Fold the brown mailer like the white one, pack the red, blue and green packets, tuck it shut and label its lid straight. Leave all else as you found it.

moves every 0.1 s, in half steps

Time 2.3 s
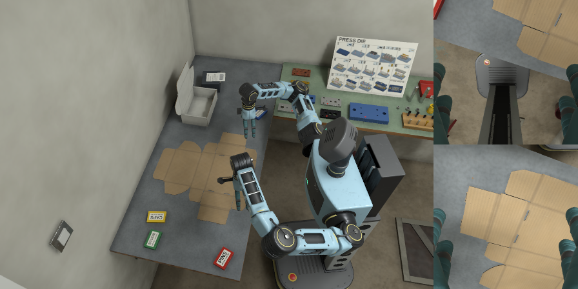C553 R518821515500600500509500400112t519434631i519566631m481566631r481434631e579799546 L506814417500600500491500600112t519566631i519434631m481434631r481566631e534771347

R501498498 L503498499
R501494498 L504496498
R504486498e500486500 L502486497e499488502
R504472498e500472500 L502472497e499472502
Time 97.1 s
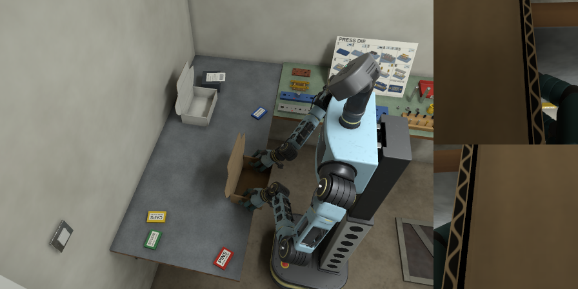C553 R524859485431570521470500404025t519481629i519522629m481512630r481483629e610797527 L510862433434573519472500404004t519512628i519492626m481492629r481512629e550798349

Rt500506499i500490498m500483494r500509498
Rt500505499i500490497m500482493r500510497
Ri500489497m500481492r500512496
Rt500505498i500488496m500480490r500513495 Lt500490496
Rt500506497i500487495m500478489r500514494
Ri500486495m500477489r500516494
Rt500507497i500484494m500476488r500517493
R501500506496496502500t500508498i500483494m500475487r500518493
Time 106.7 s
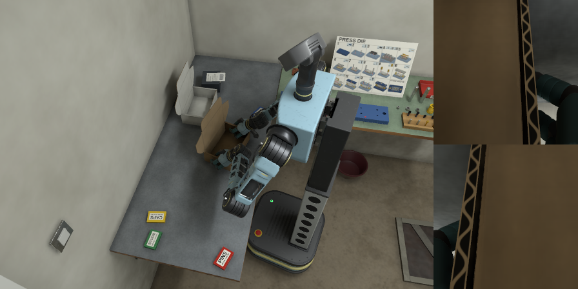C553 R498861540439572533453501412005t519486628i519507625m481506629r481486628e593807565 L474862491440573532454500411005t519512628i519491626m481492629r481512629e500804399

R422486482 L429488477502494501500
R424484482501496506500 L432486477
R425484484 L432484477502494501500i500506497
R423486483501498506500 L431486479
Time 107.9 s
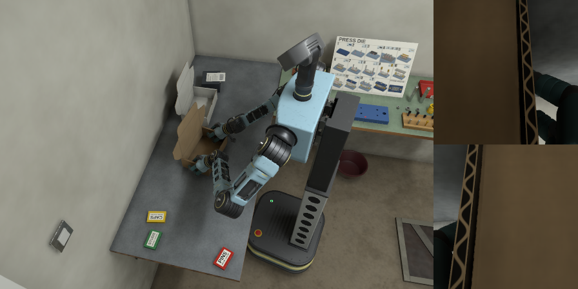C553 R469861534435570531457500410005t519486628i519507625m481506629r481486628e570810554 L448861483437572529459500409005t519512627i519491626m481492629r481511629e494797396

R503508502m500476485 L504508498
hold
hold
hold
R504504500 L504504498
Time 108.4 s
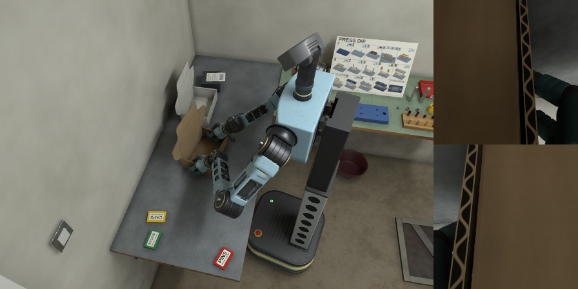C553 R469861534436571530457500410005t519486628i519507625m481506629r481486629e570810554 L448862483437573528459500409005t519512627i519491626m481492629r481511629e494797396

Re504512505 Le497508498
Re505522508 Le494516494
Re505534510 Le492524490
Re506540509 Le492530490
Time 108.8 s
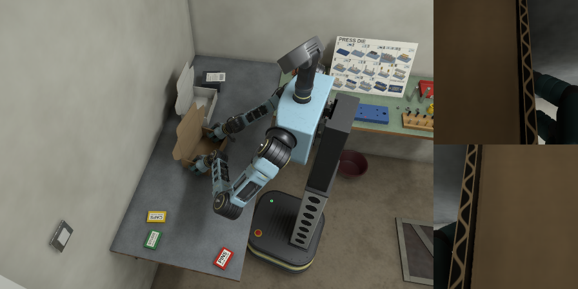C553 R469861534436571530457500410005t519486628i519507625m481506629r481486629e570813555 L448862483438573528459500409005t519512627i519491626m481492629r481511629e493799395

Rr500518491e506544509 Le494534491
Re505542508 Le494534491
Re506538506 Le495530492
R504506500e506530506 L504506498e496524495
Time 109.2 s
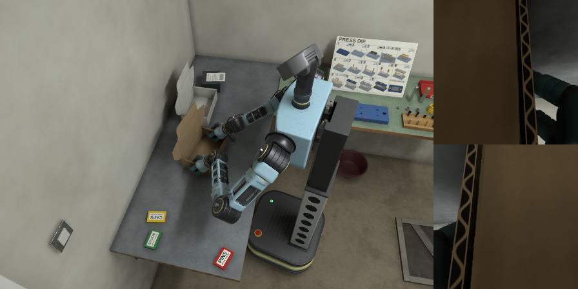C553 R469861534436571530457500410005t519486628i519507625m481506629r481486629e569820557 L448862483438573528459500409005t519512627i519491626m481492629r481511629e491804394

Re505522503 Le499518497
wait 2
Lm500524486
Lt500493497
hold
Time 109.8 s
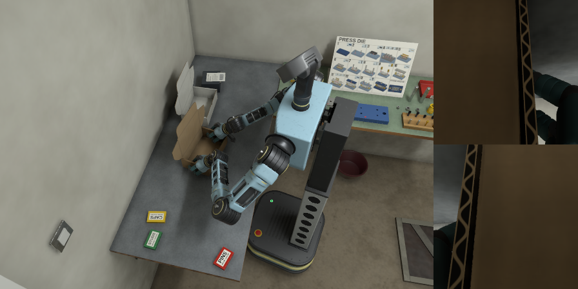C553 R469861534436571530457500410005t519486628i519507625m481506629r481486629e569822557 L448862483437573528459500409005t519512627i519491626m481492629r481511629e491806393

hold
R500500500500500500500 L500500500500500500500
hold
hold
R503498499 L503498499i500507496
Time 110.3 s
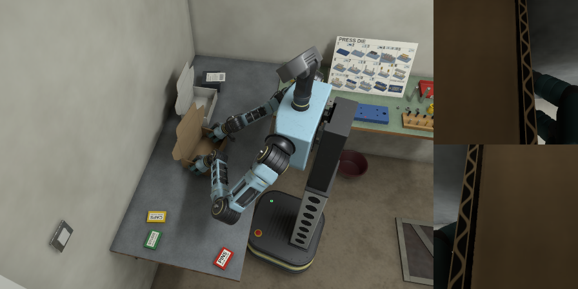C553 R469861534437572530458500409005t519486628i519507625m481506629r481486629e569822557 L448862483438573528459500409005t519512627i519491626m481492629r481511629e491806393

hold
Rt500506498i500496498m500481490r500514494 L503500499t500494498i500505497m500518490r500484492
Rt500502499i500499499m500493497r500505498 Lt500498499i500502499m500506497r500494498
Rt500499500i500501500m500501500r500499500 Lt500501500i500499500m500499500r500501500
Rt500497500i500503500m500503500r500497500 Lt500503500i500497501m500497500r500503500
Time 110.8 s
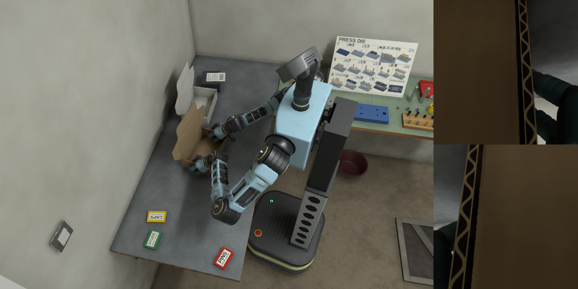C553 R469861534437571530457500410007t519485628i519508626m481507630r481485629e569822557 L448861483438573528459500409007t519513628i519490626m481490629r481513629e491806393

Rt500495500i500505501m500505500r500495500 Lt500505500i500495501m500496500r500505500
Rt500481502i500521504m500528500r500481501 Lt500520502i500479504m500475501r500521501
Rt500470503i500533505m500538501r500470502 Lt500531503i500467504m500463501r500531501
Rt500468502i500539504m500540501r500466502 Lt500533503i500462504m500461501r500535501
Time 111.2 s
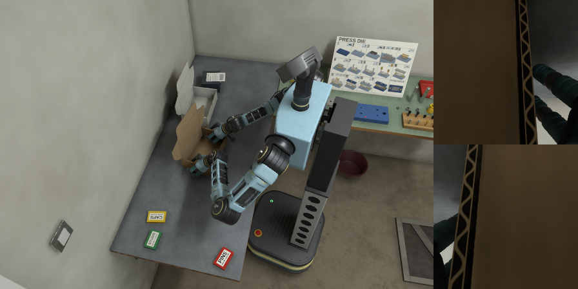C553 R469861534437571530457500410055t519460631i519532631m481536632r481463631e569822557 L448862483438573528459500409056t519538631i519466631m481464631r481536631e491806393

Ri500529502m500526500 Lt500522501r500525500
Ri500517500 Lt500511500
hold
Rt500498500 Lt500502500i500497499
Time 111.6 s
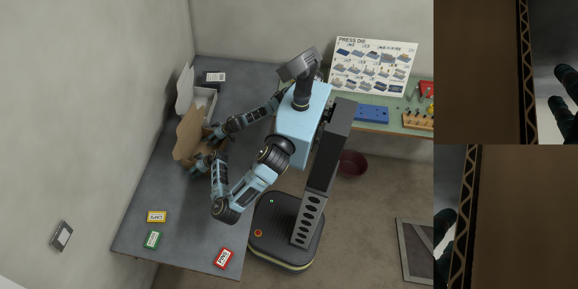C553 R469861534437571530457500410092t519445631i519554632m481555631r481445631e569822557 L448862483438573528459500409092t519555631i519446632m481445631r481554631e491806393

Rt500499500
R503496502502500504500i500501500 L503494499r500501500
R505486503503502507500 L503484499
R506462501 L503460499501500503500
R504436500501500506500 L503436499
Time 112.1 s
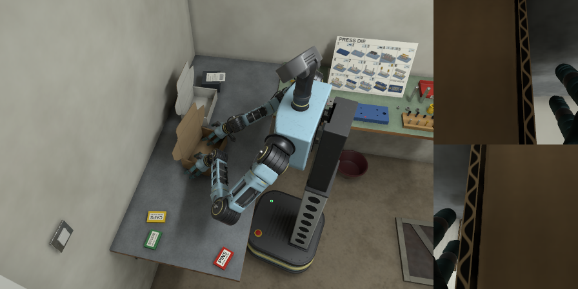C553 R469859534435570531457500410094t519445631i519555631m481555631r481445631e570822558 L448859483438573528459500409094t519555631i519445631m481445631r481555631e491805393

R506420501501498503500 L504420498502498501500
R510416506501496498500 L500416493
R522424514503492495500 L492424474502492497500
R536434525504486490500 L483438452503486492500
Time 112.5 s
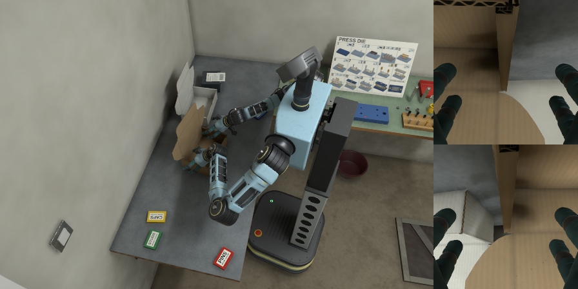C553 R470847535435570530458500409094t519445631i519555631m481555631r481445631e569820561 L448848482437573528460501408094t519555631i519445631m481445631r481555631e489801390

R559450538503476483500 L471458421504478486500
R576462549504470479500 L463474397506470483500
R586474555506464475500 L459484380505466480500
R590480556507462474500 L457488375505462480500
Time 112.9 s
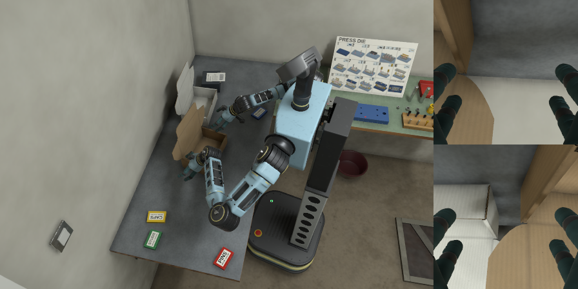C553 R482839542439576522474506404094t519445631i519555631m481555631r481445631e577814572 L442840466441578521475507403094t519555631i519445631m481445631r481555631e490792380

R587486554506460471500 L459490372505462480500
R582490553506460471500 L466492373506462478500
R576496549506460471500 L491494377506460478500
R570500546506460471500 L520496383506460478500
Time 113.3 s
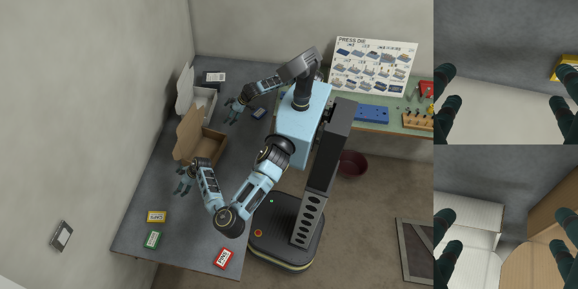C553 R496837551447584511498512401094t519445631i519555631m481555631r481445631e589802584 L436839444447584512498513401094t519555631i519445631m481445631r481555631e495779368

R565506543505460470500 L548500388508458476500
R562508541505460470500 L563502391506458475500
R560510540505460470500 L573506390506458475500
R562510541506460471500 L576508389507458474500
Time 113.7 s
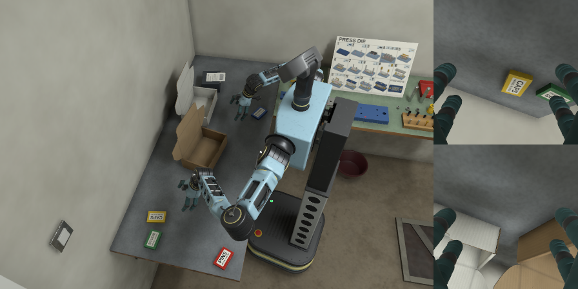C553 R506838557461592503523514404094t519445631i519555631m481555631r481445631e596790590 L445840425457590504524516404094t519555631i519445631m481445631r481555631e503761361

R565512543506460471500 L578508389507458474500e558392486
R569512545506460471500 L578510389507456474500
R574514548506460471500 L578510389507456474500
R577514550506460471500 L578510389507456474500
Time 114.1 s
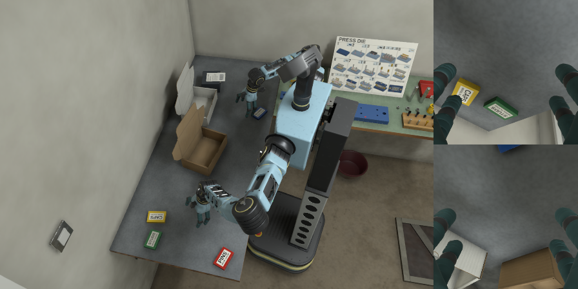C553 R518841565476597500548511413094t519445631i519555631m481555631r481445631e602780592 L458842407470595499549515414094t519555631i519445631m481445631r481555631e513743359

R582516553506460471500 L578510386507458474500
R582516553505462473500 L578510386507458474500
R578514548504464474500 L578510386508458476500
R566512541505470477500 L577510387508458476500
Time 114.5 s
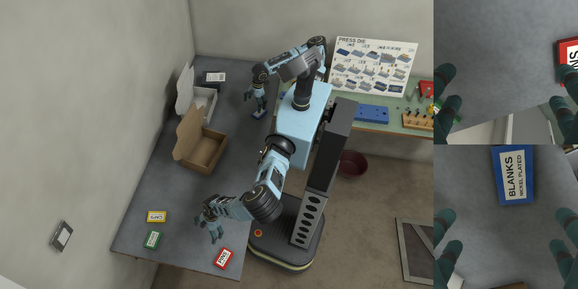C553 R531844573492600499567505426094t519445631i519555631m481555631r481445631e607769593 L471843388485599498570510429094t519555631i519445631m481445631r481555631e521731362

R544508527502480485500 L577508387506458475500e540472508
R522504514503490492500 L571508393506460475500
L552506424506472483500
L530504460504484490500
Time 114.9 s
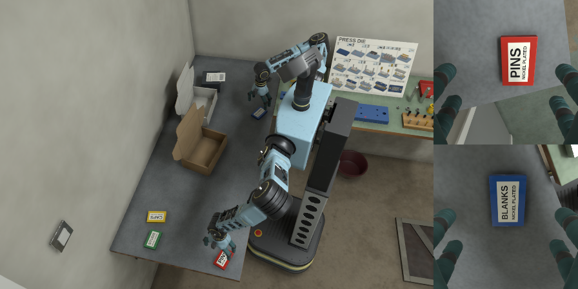C553 R537845577499600500574501433094t519445631i519555631m481555631r481445631e609766593 L483845370498600500585502447094t519555631i519445631m481445631r481555631e527727363

hold
hold
hold
hold
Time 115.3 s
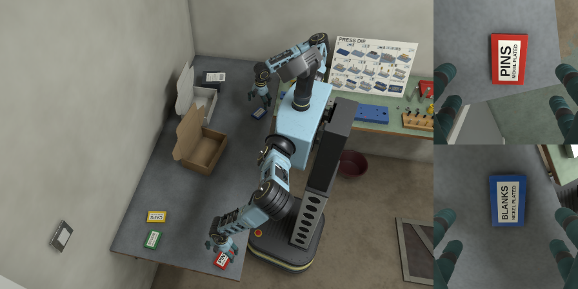C553 R537845577499600500574501432094t519445631i519555631m481555631r481445631e609766593 L484845369499600501586501450094t519555631i519445631m481445631r481555631e528727362

hold
hold
R503498502
hold
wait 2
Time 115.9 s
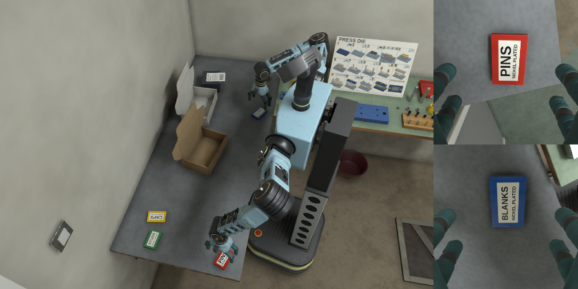C553 R537844577499600500574501432094t519445631i519555631m481555631r481445631e609766593 L484845369499600501586501449094t519555631i519445631m481445631r481555631e528727362

hold
R504534498t500512500i500489500m500489500r500511500 L503534495498502499500t500489500i500513500m500512500r500488500
R505570496499498497500 L504568493
R505594496t500511500i500489500m500489500r500511500 L504592493499502497500t500490499i500512500m500512500r500488500
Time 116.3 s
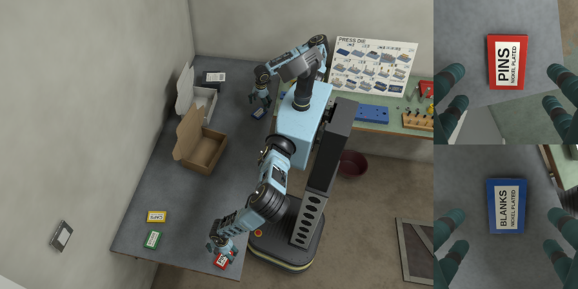C553 R538851577500600500574500433075t519455631i519547632m481547631r481453631e608769593 L485852368500600500586500449075t519546631i519455631m481454631r481546631e525730361

R502598497t500511500i500490500m500489500r500511500 L502596497t500489500i500512500m500512500r500488500
R503582499t500512500i500489500m500489500r500511500 L501580498t500488500i500512500m500512500r500488500
R503562499t500510500i500489500m500489500r500511500 L503560499t500492500i500506500m500507500r500493500
R503538499t500505500i500495500m500495500r500505500 L503534499i500506499m500506499r500494499
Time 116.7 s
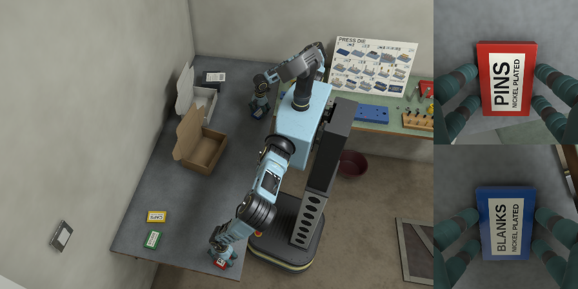C553 R538864577501600500574499433053t519467631i519536632m481536632r481464632e606778592 L485864368501600500586499448053t519535631i519465631m481465631r481535631e516740359

R503520499t500501500i500495500m500495500r500505500 L502516501499500502500t500494499i500510499m500510499r500490499
Rt500503499i500496499m500496499r500504499 Lt500493499i500511499m500510499r500489499
Rt500507498i500490498m500491498r500509498 Lt500492499i500512499m500511499r500488499
Rt500511498i500486497m500486497r500514497 Lt500491499i500513498m500512498r500487498
Li500514498m500513498r500486498
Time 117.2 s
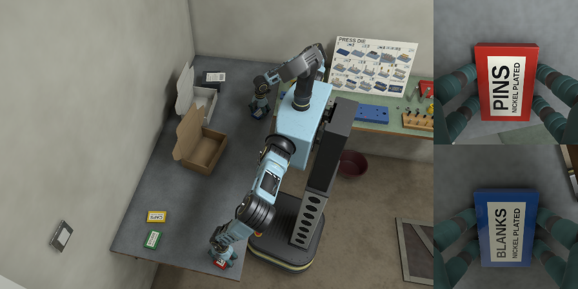C553 R538866577500600500574500433050t519468631i519534631m481534631r481467631e606780591 L485866368500600500586500448050t519533631i519467631m481467631r481533631e515741359

hold
Rt500509499r500512498
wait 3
R500496500 L503498499
R500474500 L503476499
R500446500 L501448498
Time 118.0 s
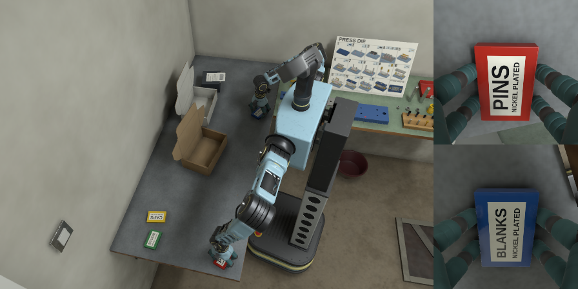C553 R538864577500600500574500433050t519468631i519534631m481533631r481467631e606779592 L485864368500600500586500448050t519533631i519467631m481467631r481533631e516741359

R502420501 L500418500
R503410499 L503408499
R504430500 L503430502
L503462502
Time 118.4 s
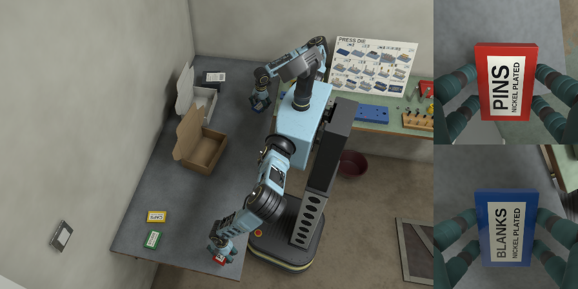C553 R538851577500600500574500433050t519468631i519534631m481533631r481467631e608771593 L485851368500600500586500448050t519533631i519467631m481467631r481533631e523731361

L502486501
hold
hold
R501498498
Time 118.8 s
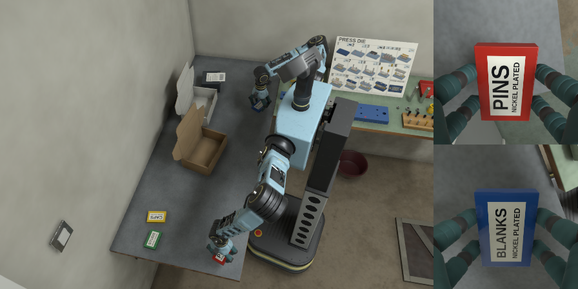C553 R538850577500600500574500433050t519468631i519534631m481533631r481467631e608770593 L485850368500600500586500448050t519533631i519467631m481467631r481533631e524730362

L498496522500508500500
L491494565500522500500
L483492604500534500500
L478492627500542500500
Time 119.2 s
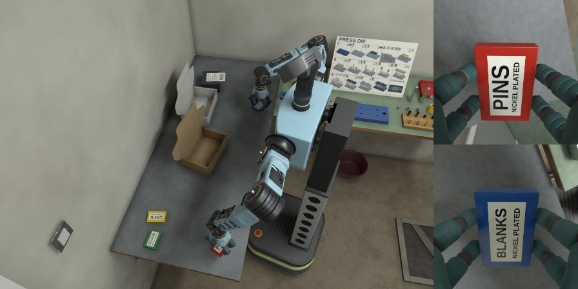C553 R538850577500600500574500433050t519468631i519534631m481533631r481467631e608770593 L483850379501600500578499438050t519533631i519467631m481467631r481533631e521730362

R502500501 L478490635500544500500
L479490637502546501500
L478488635502546501500
L478488635502546501500
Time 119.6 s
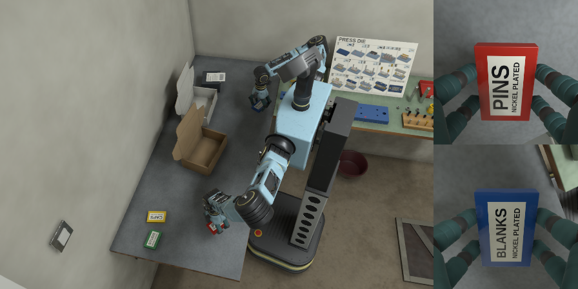C553 R538850577500600500574500433050t519468631i519534631m481533631r481467631e608770593 L478848402501600499559499419050t519533631i519467631m481467631r481533631e514738361

L476488633502544501500
L475486635502544501500
L474486634502544501500
L476486633502544501500
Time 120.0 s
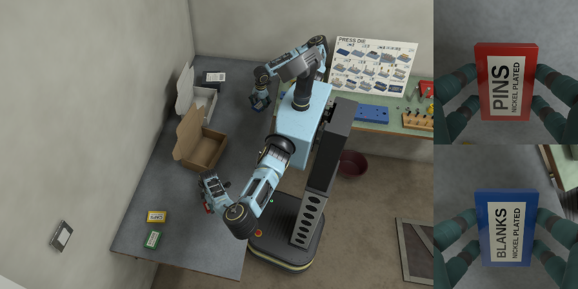C553 R538850577500600500574500433050t519468631i519534631m481533631r481467631e608770593 L474846425501600499536499407050t519533631i519467631m481467631r481533631e504758360

L476486633502544501500e436664557
L476484633502544501500e436654580
L475484635502546501500e434632603
L477484636502546501500e435608617
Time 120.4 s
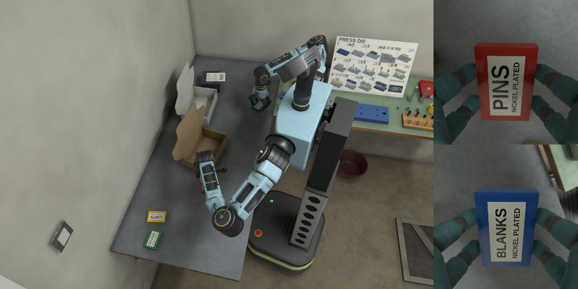C553 R538850577500600500574500433050t519468631i519534631m481533631r481467631e608769593 L470844444501600499514499401050t519533631i519467631m481467631r481533631e493784372

L477486636502546501500
L477486636502546501500
L477486636502546501500
L478488635502544501500
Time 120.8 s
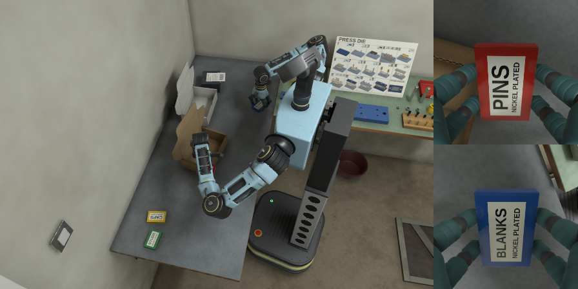C553 R538850577500600500574500433050t519468631i519534631m481533631r481467631e608769593 L465842470501600499484499401050t519533631i519467631m481467631r481533631e483796394

L476492633502540501500
L476500631502538501500
L477514617502532501500
L482532594503526502500
